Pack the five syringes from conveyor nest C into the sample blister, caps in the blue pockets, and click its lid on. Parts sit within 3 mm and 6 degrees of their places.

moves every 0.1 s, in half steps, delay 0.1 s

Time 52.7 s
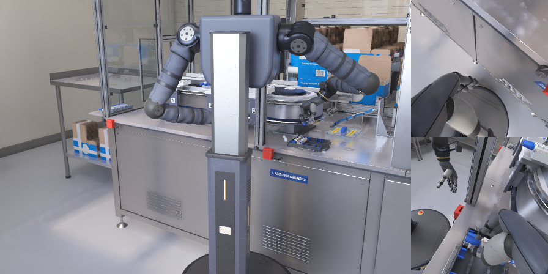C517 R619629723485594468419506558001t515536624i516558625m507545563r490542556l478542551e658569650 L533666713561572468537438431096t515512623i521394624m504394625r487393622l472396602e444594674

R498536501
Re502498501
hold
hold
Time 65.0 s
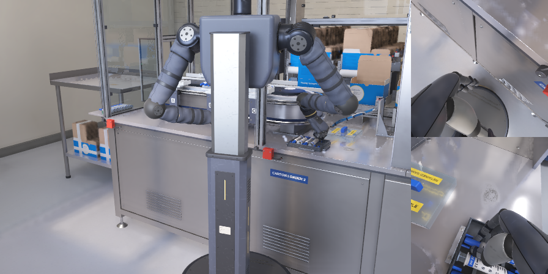C517 R638649732500590543576528441002t515534624i516558625m507545563r490543556l478542551e640589651 L533666713561572468537438431096t515512623i521394624m504394625r487393622l472396602e444594674

Rt500498500i499503500
Rt500497500i499504500
hold
Ri500502500m500499504r500498504l500498503
Rt501499500l500499503
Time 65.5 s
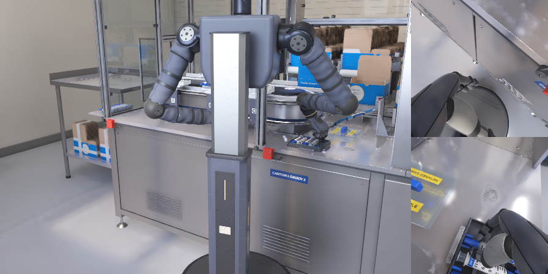C517 R638648732500590543576528441007t514531625i515562626m507545563r490543556l478542551e640589651 L533666713561572468537438431096t515512623i521394624m504394625r487393622l472396602e444594674

Rm500499508r500498507l501498506
Rm500500505r500500504l501500504
Rr500500504l500500503
Rm499500502r500500502l500500502
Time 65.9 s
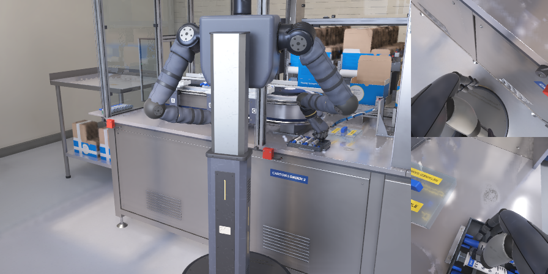C517 R638648732500590543576528441008t515530624i516563625m507544570r490541562l478540556e640589651 L533666713561572468537438431096t515512623i521394624m504394625r487393622l472396602e444594674

Rm499500502r500500502
R502484501500496500500t500504499i500497499m500500504r500499502l501499502
R502456499500490500500t501508498i501493498m500500501r500499500l501499500
R503432495498476499500t500503499i500498499m500500502r500499501l501499501
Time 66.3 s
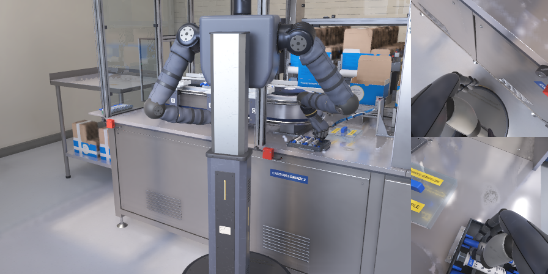C517 R638644732499590543578528444003t515533624i516560625m506544573r490540565l479539559e641587650 L533666713561572468537438431096t515512623i521394624m504394625r487393622l472396602e444594674

R506420491498458499500t500504499i500496499m500500499r500500499l500500499
R506420493500444500500t500506498i501494498m500500497r500500497l500500498e561440467
R502428499500438500500t500507498i501493498l501500497e560434469
R499438504500436500500m500500497r500500497l501501497e551436472
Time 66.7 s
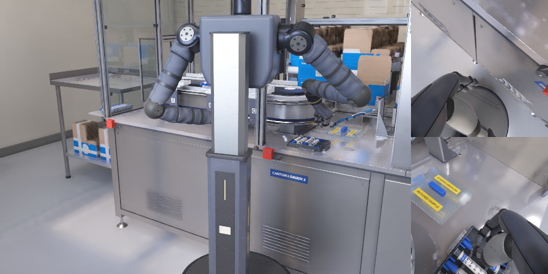C517 R639629731486590540592527471000t516539622i517555623m506544571r490540563l479539557e650579645 L533666713561572468537438431096t515512623i521394624m504394625r487393622l472396602e444594674

R494444509500436500500t500494502i499506502m500500503r500500503l500500503
R491446510500436500500t499492503i498508503m500500502r500500502l500499503
R488448513500438500500m500500502
R485448517502438501500m500500502r500500502l500500501
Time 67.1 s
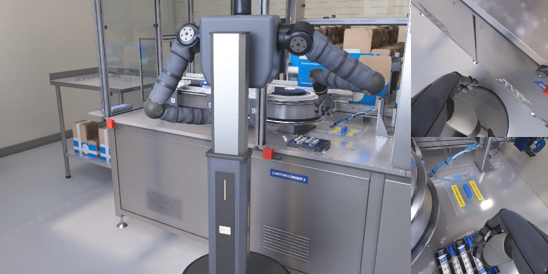C517 R636615733468591527594527523003t515534624i516560625m506544572r490540564l479539559e661564640 L533666713561572468537438431096t515512623i521394624m504394625r487393622l472396602e444594674

R483448518502436501500t500499500i500501500
R478448521501436498500
R475450524501438498500
R472450528500438500500
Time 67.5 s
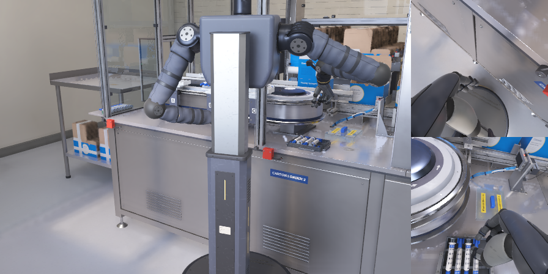C517 R632606736460591512576526559004t515533624i516561625m506544574r490540566l479539559e664558640 L533666713561572468537438430096t515512623i521394624m504394625r487393622l472396602e444594674

R467450529500436500500
R463450531502436501500
R458450532502436501500
R455452536500436500500
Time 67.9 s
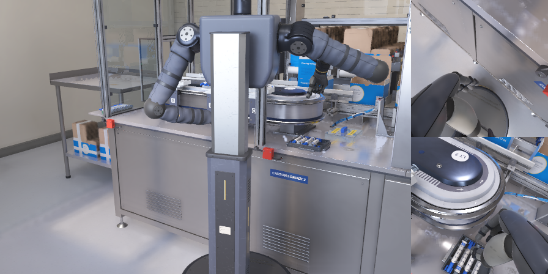C517 R623593742460591490535525590005t515533624i516561625m506544574r490540566l479539559e665556651 L533666713561572468537438430096t515512623i521394624m504394625r487393622l472396602e444594674

R451454536500438500500
R446456539502438501500e486496581
R442460540502436501500
R437464541500436500500
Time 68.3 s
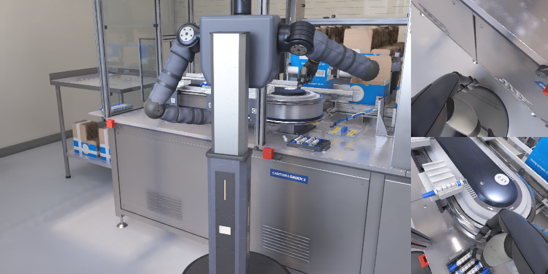C517 R613585749467591475495525597005t515533624i516561625m506544574r490540566l479539559e663556664 L533666713561572468537438431096t515512623i521394624m504394625r487393622l472396602e444594674

R430470543500438500500
R424476544502438501500
R416482544502438501500
R407490545502438501500
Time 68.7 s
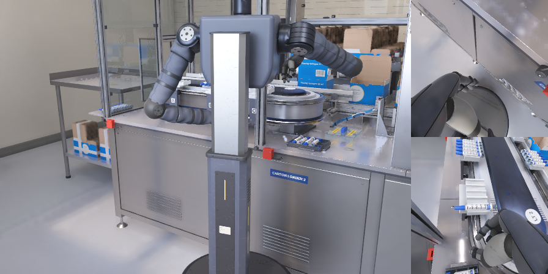C517 R596578759484591462446524581005t515533624i516561625m506544574r490540566l479539559e651555692 L533666713561572468537438431096t515512623i521394624m504394625r487393622l472396602e444594674

R397500543502442501500
R405512537500456500500
R427526526500474500500
R457528515502486501500
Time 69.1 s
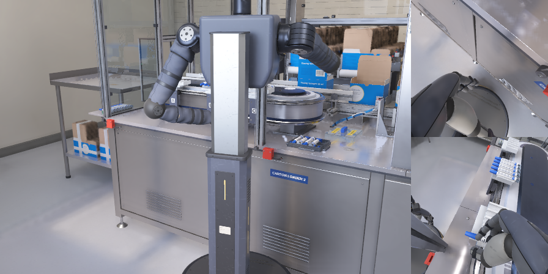C517 R578580767497591458423525559005t515533624i516561625m506544574r490540566l479539559e637553706 L533666713561572468537438431096t515512623i521394624m504394625r487393622l472396602e444594674

R484516504
hold
hold
hold
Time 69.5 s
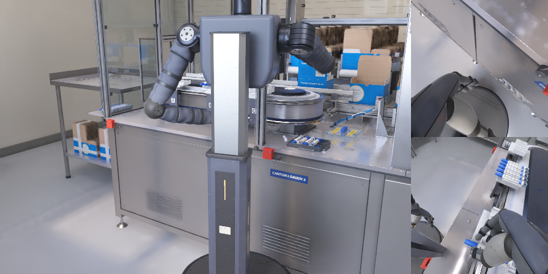C517 R575583768499591459421524556005t515533624i516561625m506544574r490540566l479539559e632554709 L533666713561572468537438430096t515512623i521394624m504394625r487393622l472396602e444594674

R498516501
R500534500
R500540500
R502534501
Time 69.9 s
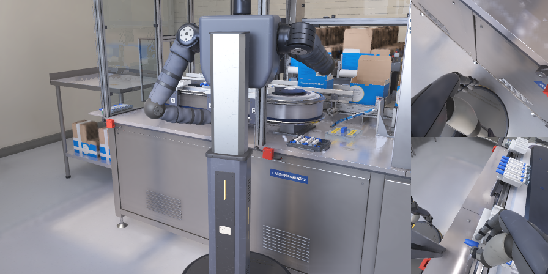C517 R574588768498591459421524556005t515533624i516561625m506544574r490540566l479539559e632556708 L533666713561572468537438431096t515512623i521394624m504394625r487393622l472396602e444594674

R500518500
hold
hold
hold
Rt500505500i500496500
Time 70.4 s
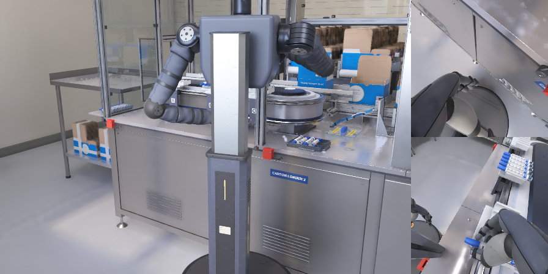C517 R574591768498591459421524556005t515533624i516561625m506544574r490540566l479539559e632558708 L533666713561572468537438431096t515512623i521394624m504394625r487393622l472396602e444594674

hold
Rt500505500i500495500
Rt500503499i500497499
Rt501507497i501493497m500500498r500501498l500500499
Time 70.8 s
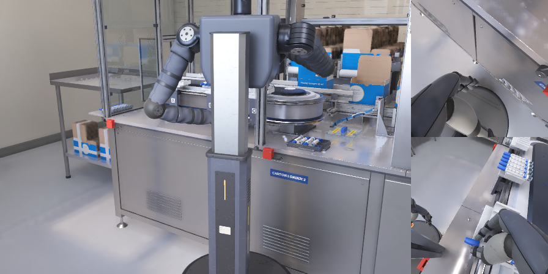C517 R574591768498591459421524557001t515535625i516559626m506544574r490540566l479539559e632558708 L533666713561572468537438431096t515512623i521394624m504394625r487393622l472396602e444594674

Rt501511496i502489496m500500497r500500497l501500497
hold
Rt501511497m500500497r500500497
Rm500500497r500500497l501501497
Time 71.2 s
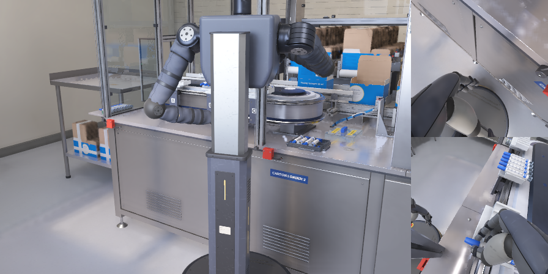C517 R574591768498591459421524557000t515535624i516558625m506544572r490540563l479539557e632558708 L533666713561572468537438431096t515512623i521394624m504394625r487393622l472396602e444594674

Rm500500497
Rt501511496m500500497r500500497
R500488500m500500497r500500497l500500498
R501464498
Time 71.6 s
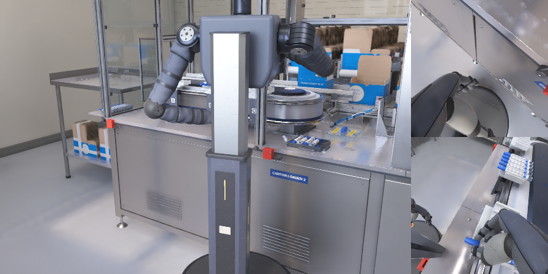C517 R574591768498591459421524557000t515536624i516558625m507544568r491540560l480540554e632558708 L533666713561572468537438431096t515512623i521394624m504394625r487393622l472396602e444594674

R515442492m500500497r500501498l500500498
R542434476
R568448456e560480462
R590478435501500502500m500501498r499501499l500501499
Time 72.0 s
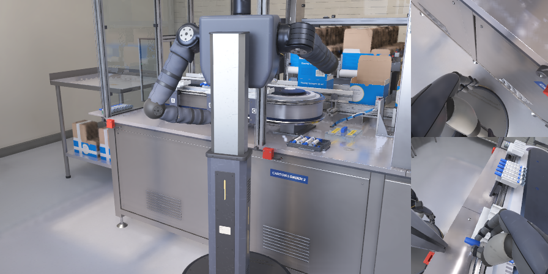C517 R582578763498592460421524557000t515536624i516558625m507544565r491541558l479540552e639553704 L533666713561572468536438431096t515512623i521394624m504394625r487393622l472396602e444594674

R598504421501500504500
R595520416502500507500
R587530414504500507500t502511497m500500499r500501499l500501500
R581544414504498507500
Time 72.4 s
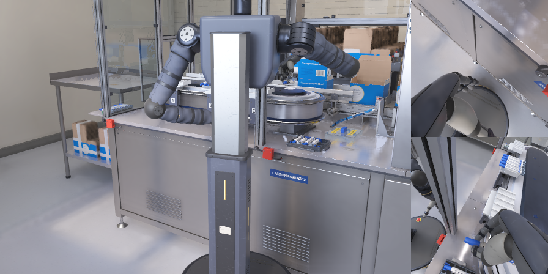C517 R601580748495592462421519558001t515536624i516558625m507545563r490542557l479541551e652556689 L533666713561572468537438431096t515512623i521394624m504394625r487393622l472396602e444594674

R574556416504498507500
R569570419504500507500
R565580426504500507500
R559590433502500507500
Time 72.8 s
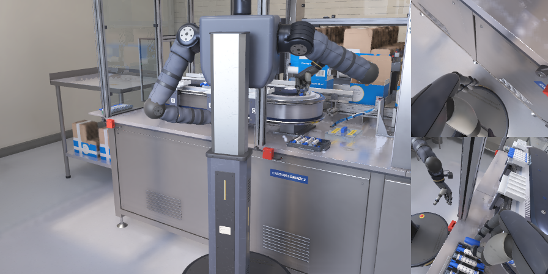C517 R617594730490593466419512558001t515536624i516558625m507545563r490542556l478542551e662559663 L533666713561572468537438431096t515512623i521394624m504394625r487393622l472396602e444594674

R553598442502500507500
R548604451503498505500e502500440
R540610459503498505500
R531614469503500503500
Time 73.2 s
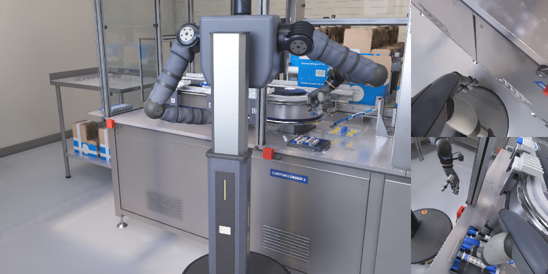C517 R628615718486594468418507557001t515536624i516558625m507545563r490542556l478542551e664559645 L533666713561572468537438431096t515512623i521394624m504394625r487393622l472396602e444594674

R520604480
R508584492
R501556498500500500500
R498524499
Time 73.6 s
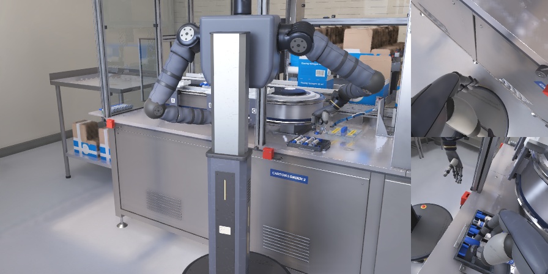C517 R631636714484594469418505558001t515536624i516558625m507545563r490542556l478542551e660565643 L533666713561572468537438430096t515512623i521394624m504394625r487393622l472396602e444594674

hold
hold
hold
hold
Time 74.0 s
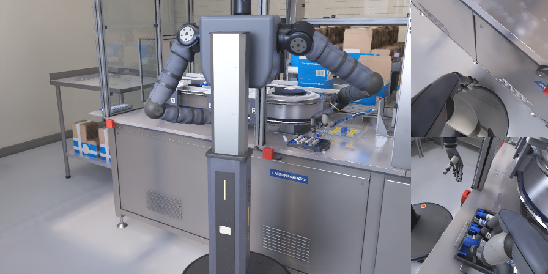C517 R631638714484594469418505558001t515536624i516558625m507545563r490542556l478542551e659567643 L533666713561572468537438430096t515512623i521394624m504394625r487393622l472396602e444594674

R504514499502506501500
R507528498502512501500
R505534495500510500500
R504534499500506500500
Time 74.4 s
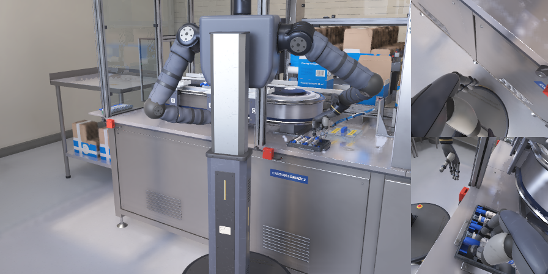C517 R632643714482594470422505562001t515536624i516558625m507545563r490542556l478542551e658568642 L533666713561572468537438430096t515512623i521394624m504394625r487393622l472396602e444594674

R500532500
R500526500
R500516500501500498500
hold
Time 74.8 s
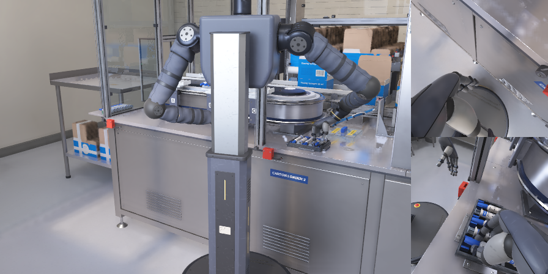C517 R632648713482594470423505563001t515536624i516558625m507545563r490542556l478542551e657571643 L533666713561572468537438431096t515512623i521394624m504394625r487393622l472396602e444594674

hold
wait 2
Rt501506498i501495498
Rt499500500i500499500
Rt500498500i500501500
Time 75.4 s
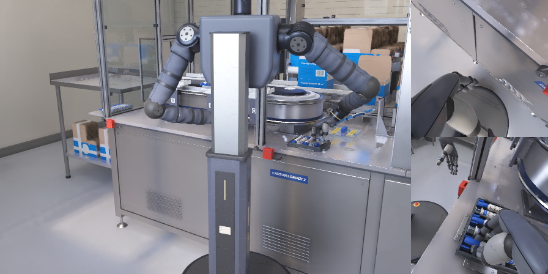C517 R633648714482594471423505563001t515536624i516558625m507545563r490542556l478542551e657571643 L533666713561572468537438431096t515512623i521394624m504394625r487393622l472396602e444594674

Rt500497500i499503500
Rt500497500i499503500
hold
Rt500498500m500500502r500499502l500499502
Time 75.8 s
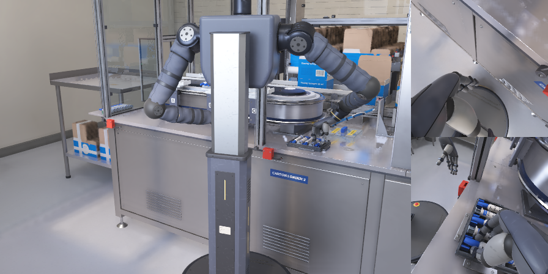C517 R633648714482594471423505563005t515533624i516561625m507545563r490542556l478542551e657571643 L533666713561572468537438431096t515512623i521394624m504394625r487393622l472396602e444594674

Ri500501500r500499504l500499503
Rr500499504l500499504
Rm500500502l500500502
Rl501500501
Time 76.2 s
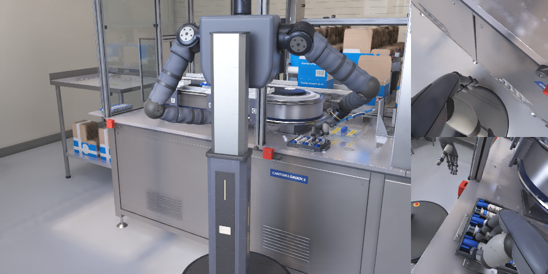C517 R633648714482594471423505563008t515531624i515562625m507545564r490541560l478540554e657571643 L533666713561572468537438431096t515512623i521394624m504394625r487393622l472396602e444594674

Rm500500502
Rm500500502
R503488503
R510464511503500497500m500499501
R524448527509498490500m500500502r500500502l500499501
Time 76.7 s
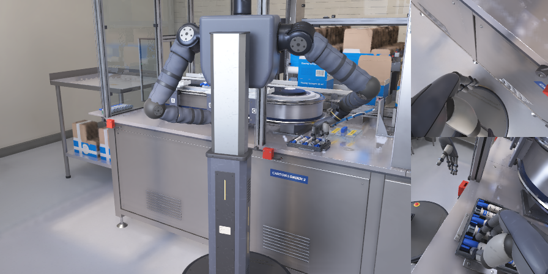C517 R633646714483594471423505563008t515531624i515563626m507545567r490541561l479540555e658569643 L533666713561572468537438431096t515512623i521394624m504394625r487393622l472396602e444594674

R541444546515496481500l500500502
R559448564519494476500m499500502l500500502
R567458574521492475500m499500502r500500502l500500502
R572470579522492473500r500500502e505488543
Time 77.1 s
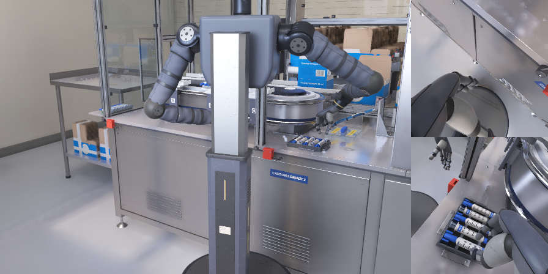C517 R642636723495598480422508562008t515531624i515563626m507544569r490541563l478540557e660566645 L533666713561572468537438430096t515512623i521394624m504394625r487393622l472396602e444594674

R574478580522492473500m500500502r500500502l500500502
R576484580524492473500m500500502r500500502l500500501
R575490582523492475500m500500502
R576498580521492477500m500500502r500499501l501499501
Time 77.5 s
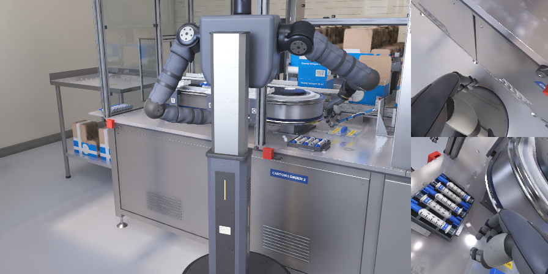C517 R661630744517598500420514559007t515531624i515563626m506544571r490541565l478540559e659565659 L533666713561572468537438430096t515512623i521394624m504394625r487393622l472396602e444594674

R574506580518492478500m500500502
R564516569515494483500m500500502
R548524552512496487500
R529522531508498492500
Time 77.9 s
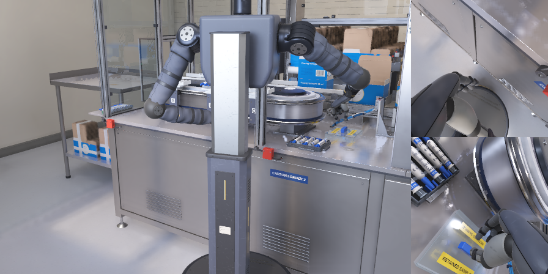C517 R675632759529595511419518557007t515531624i515563626m506544573r490540566l479539560e656565671 L533666713561572468537438431096t515512623i521394624m504394625r487393622l472396602e444594674

R511512511
R502504501501500498500
hold
hold
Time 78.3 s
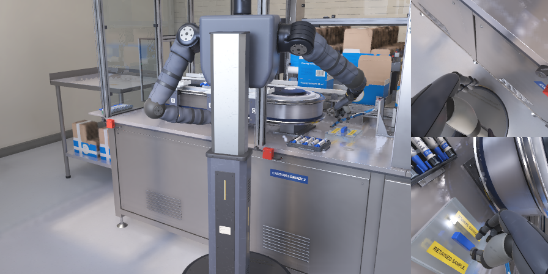C517 R679634763532593515420519556007t515531624i515563626m506544574r490540566l479539560e653566676 L533666713561572468537438431096t515512623i521394624m504394625r487393622l472396602e444594674

R502510499t500496500i499505500
R504520499
R502526499501498498500t500496500
R500524500
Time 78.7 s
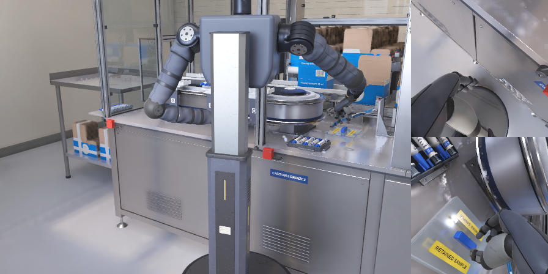C517 R680637763533593515420519556013t515528624i515567626m506544574r490540566l479539560e652567677 L533666713561572468537438431096t515512623i521394624m504394625r487393622l472396602e444594674

R501524498
R500524500
R500524500
R500520500
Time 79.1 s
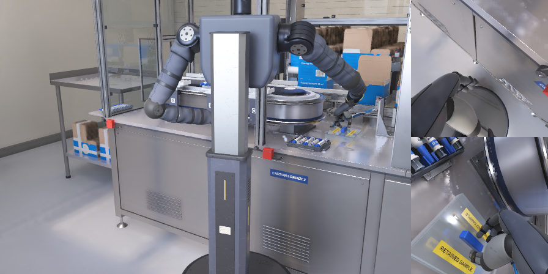C517 R680642763533593515419520556014t515526624i515567626m506544574r490540566l479539560e650568679 L533666713561572468537438430096t515512623i521394624m504394625r487393622l472396602e444594674

R500512500
hold
Ri500501500
hold
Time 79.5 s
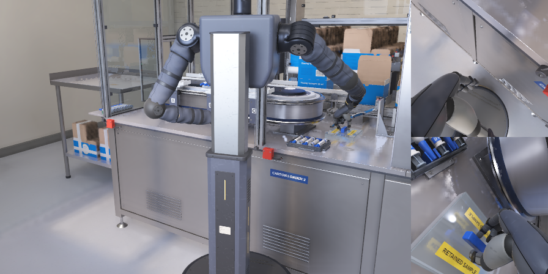C517 R680645763533593515419520556014t515526624i515567625m506544574r490540566l479539560e649568681 L533666713561572468537438430096t515512623i521394624m504394625r487393622l472396602e444594674

Rt500505500i500496500
Ri500495500
Rt500505500
Rt501504500i501494500
Rt500504500i500499500
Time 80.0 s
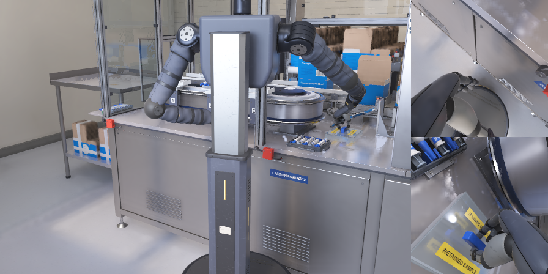C517 R680645763533593515419520556008t515531624i515563626m506544574r490540566l479539560e649568681 L533666713561572468537438431096t515512623i521394624m504394625r487393622l472396602e444594674

Rt501503499i501496499
Rt501509497i502490497m500500498r500500498l500500498
Rt502515495i503483494m500500497r500500497
Rt501514495i502486495l501500497
Rt500508497i501492497m500500497r500500497
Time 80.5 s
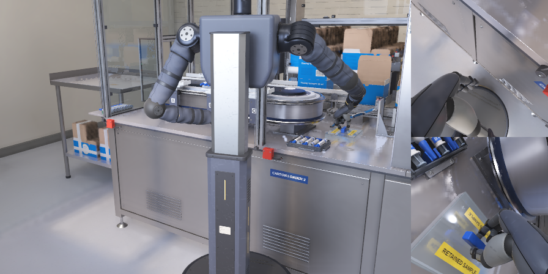C517 R680645763533593515419520556005t515532624i516561625m506544572r490540564l479539557e649568681 L533666713561572468537438431096t515512623i521394624m504394625r487393622l472396602e444594674

R500500500t500506498i500494498m500500497r500500497l501501497
Rm500500497
Rm500500497r500500497l500500498
R500496500500502500500m500500497r500500497l500500498
R495478495500506500500
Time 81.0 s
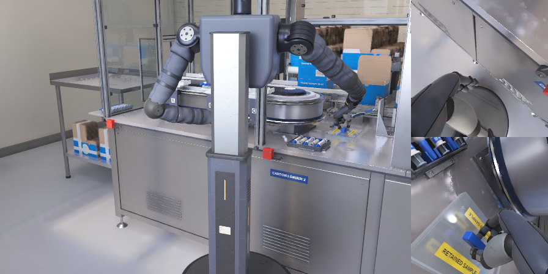C517 R680645763533593515419520556006t515532624i515561625m506544568r490540560l479540555e649568681 L533666713561572468537438431096t515512623i521394624m504394625r487393622l472396602e444594674

R489460487500512500500m500500497r500501498l500501498
R476454473500524500500e540492422
R463458461500536500500
R451464452500546500500t501508498i501493498m500500499r499501499l500501499
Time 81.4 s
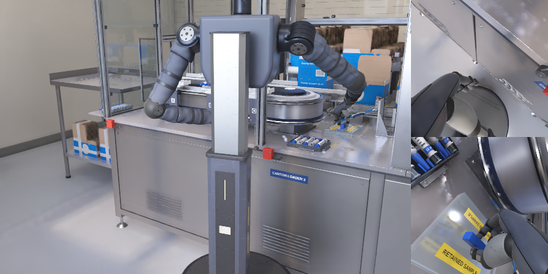C517 R678638760535593512426520564006t515532624i515561625m507544565r491541558l479540552e654568670 L533666713561572468537438431096t515512623i521394624m504394625r487393622l472396602e444594674

R444470448499552502500t501510498i501491498m500500499
R438476444501554502500t501511497i502490497r499501499
R435480443501554502500t501512497i502487496m500501499r500501499
R429484441499554502500t501513496i502485495
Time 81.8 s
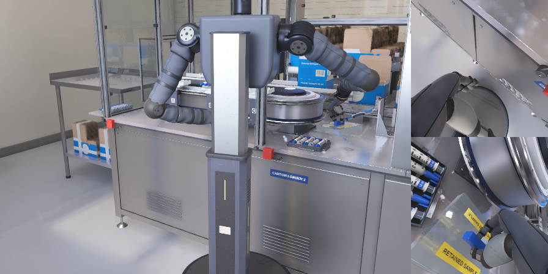C517 R666631748537593498454520586005t515533624i515562625m507544564r490541557l478541551e660565652 L533666713561572468537438431096t515512623i521394624m504394625r487393622l472396602e444594674

R421486439500556500500t501515495i502484494r500501499
R418488451500556500500
R418496465500556500500t502516495i503483494
R425502480500556500500
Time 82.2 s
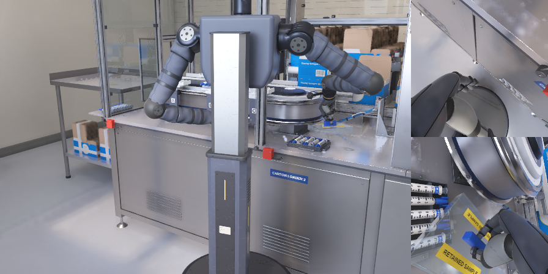C517 R650628735533593485492519598005t515533624i515561625m507545563r490542556l478541551e659568643 L533666713561572468537438430096t515512623i521394624m504394625r487393622l472396602e444594674

R432506490498556499500
R439512494498554499500
R441518495498554499500
R451526497498548499500
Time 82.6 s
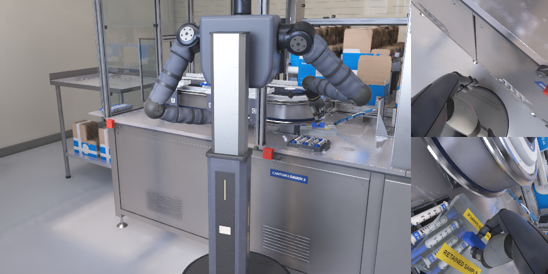C517 R633630731523593472537518591005t515533624i516561625m507545563r490542556l478541551e646583650 L533666713561572468537438431096t515512623i521394624m504394625r487393622l472396602e444594674

R463534498498534499500
R480528499498520499500t502513496i502486495
R492514500t501508498i501491497
Rt501506499i501493498
